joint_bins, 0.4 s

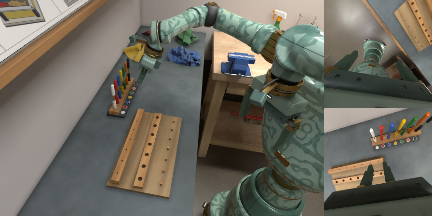R joints 114 75 -106 104 107 -97 93, 486 -469 1081, 28 -19 -94, -57 -82 0, 28. L joints 128 13 -93 104 -92 105 -124, 349 -3 1199, 0 0 -100, 0 -100 0, 110. Torso joints 366. Base. Camera 737 230 1587, -33 -67 -67, -91 41 4

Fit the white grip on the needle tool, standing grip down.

done
